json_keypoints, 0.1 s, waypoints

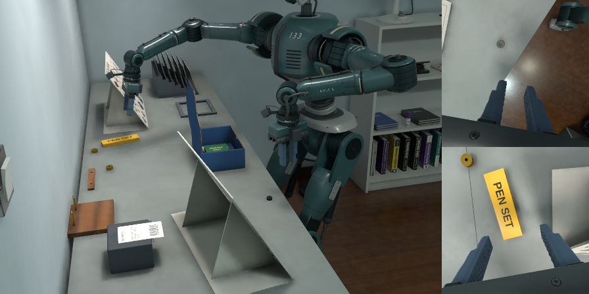R 579 -435 125, 23 -2 -97, -15 -99 -2, 67. L 355 336 140, -1 0 -100, -100 -1 1, 26. Base. Camera 1185 1432 786, -44 -80 -40, -87 50 -4
{"right": {"points": [552.3, -432.7, 242.3, 586.1, -391.8, 126.2, 572.6, -478.0, 124.7]}, "left": {"points": [356.4, 336.4, 260.2, 332.0, 335.8, 140.5, 377.7, 336.5, 139.9]}, "base": [0.0, 0.0, 0.000]}

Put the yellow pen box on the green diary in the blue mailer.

{"right": {"points": [557.4, -424.5, 212.9, 590.3, -383.0, 96.7, 578.0, -469.4, 95.2]}, "left": {"points": [357.3, 337.0, 259.0, 332.9, 336.4, 139.3, 378.6, 337.1, 138.7]}, "base": [-0.1, -0.3, 0.000]}
